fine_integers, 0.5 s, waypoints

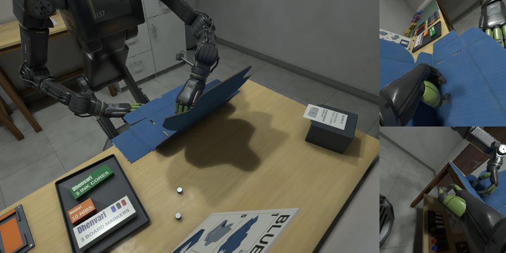R 276 -124 698, 19 25 -95, 39 87 31, 46, tips 51 87 76, 26 143 97, 4 153 102, -18 145 97, -18 39 54. L 491 1 797, -2 0 -100, -18 98 1, 30, tips 16 -22 124, 21 -66 124, 4 -69 124, -13 -73 121, -27 -75 110. Base. Camera 965 -392 1327, -55 47 -70, 68 73 -5
27588,-12417,69750,6378,29041,4372,4572,5123,8748,7595,2643,14294,9665,442,15347,10179,-1780,14470,9727,-1794,3932,5442,49141,51,79651,2830,-31115,-69,3045,1554,-2222,12364,2066,-6624,12416,384,-6911,12412,-1252,-7345,12141,-2741,-7550,10958,0,0,0

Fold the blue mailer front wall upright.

28790,-13136,76843,5454,29768,2690,4523,5189,8735,7550,2640,14288,9691,474,15284,10237,-1782,14711,9575,-1894,3932,5492,48837,-33,78243,2812,-31055,159,3271,1538,-2400,12362,2059,-7033,12489,386,-7131,12475,-1255,-7332,12141,-2732,-7563,10958,0,-7,2
